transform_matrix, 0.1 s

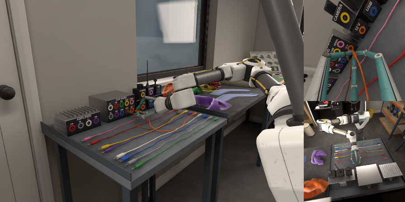R 800 -181 30, 92 1 -38, -38 -1 -92, 7, tips 0 -13 198, 9 5 199, -6 3 198. Base. Camera 87 522 357, 64 -72 -26, -75 -66 0
matrix: 0.011 -0.381 0.925 0.800 -1.000 -0.007 0.009 -0.181 0.003 -0.925 -0.381 0.030; gripper: 0.007; thumb: 0.000 -0.013 0.198; index: 0.009 0.005 0.199; middle: -0.006 0.003 0.198
base: 0.000 0.000 0.000

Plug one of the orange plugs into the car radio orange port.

matrix: 0.023 -0.376 0.926 0.814 -1.000 -0.007 0.022 -0.180 -0.002 -0.926 -0.376 0.028; gripper: 0.018; thumb: 0.000 0.004 0.192; index: -0.017 -0.012 0.185; middle: 0.019 -0.007 0.186
